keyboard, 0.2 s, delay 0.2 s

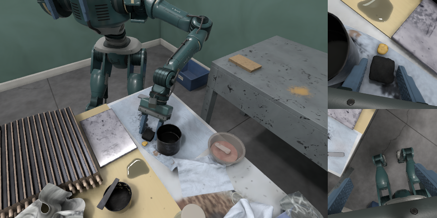R -325 199 662, 0 100 0, -98 0 19, 110. L -56 517 394, -27 83 -49, -88 -1 47, 52. Camera 532, 0 70 71, 100 0 0

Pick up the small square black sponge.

L> x28
